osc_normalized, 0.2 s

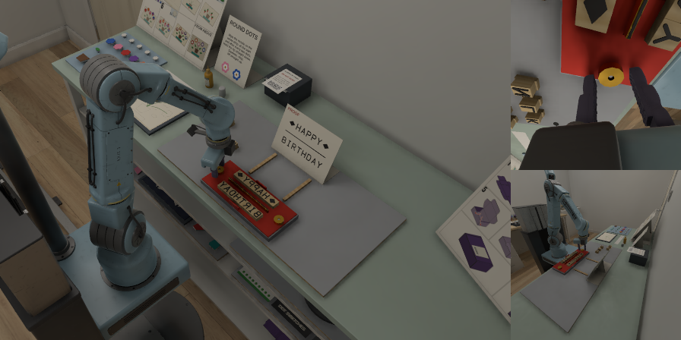R 401 0 47, 1 0 -100, -90 -45 -1, 36. Camera -190 -774 1087, 46 49 -74, 73 -68 0

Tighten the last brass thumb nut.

[-0.032, 0.030, 0.000, 0.001, -0.001, 0.640, 0.00]
